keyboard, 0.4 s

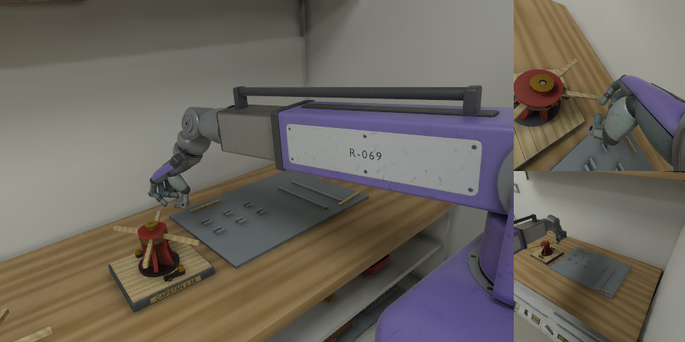R -230 390 775, 3 100 -2, -91 4 40, 5, tips 17 31 104, 18 65 105, 6 36 86, -9 32 78, -18 33 70. Base. Camera 498, -3 37 93, 100 7 0

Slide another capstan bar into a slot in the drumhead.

> d18 f42 w95 e15 j1 x1
